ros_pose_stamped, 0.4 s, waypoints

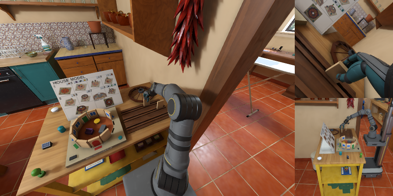R 557 -132 75, 3 0 -100, 100 4 3, 16, tips 13 26 105, 19 56 105, 3 55 105. Base. Camera 16 122 613, 68 -33 -65, -43 -90 0
pose: {position: {x: 0.5571, y: -0.1321, z: 0.0748}, orientation: {x: 0.692, y: 0.722, z: 0.012, w: 0.011}}
gripper: {position: 0.0164}
thumb: {thumb_x: 0.0129, thumb_y: 0.0263, thumb_z: 0.1048}
index: {index_x: 0.0186, index_y: 0.0559, index_z: 0.1051}
middle: {middle_x: 0.0030, middle_y: 0.0547, middle_z: 0.1052}
base: {forward: 0.0000, left: 0.0000, turn_left: 0.000}

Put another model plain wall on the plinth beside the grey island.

pose: {position: {x: 0.5571, y: -0.1321, z: 0.0749}, orientation: {x: 0.695, y: 0.719, z: 0.010, w: 0.007}}
gripper: {position: 0.0000}
thumb: {thumb_x: 0.0146, thumb_y: 0.0403, thumb_z: 0.1023}
index: {index_x: 0.0178, index_y: 0.0493, index_z: 0.1051}
middle: {middle_x: 0.0033, middle_y: 0.0461, middle_z: 0.1037}
base: {forward: 0.0001, left: 0.0002, turn_left: 0.000}
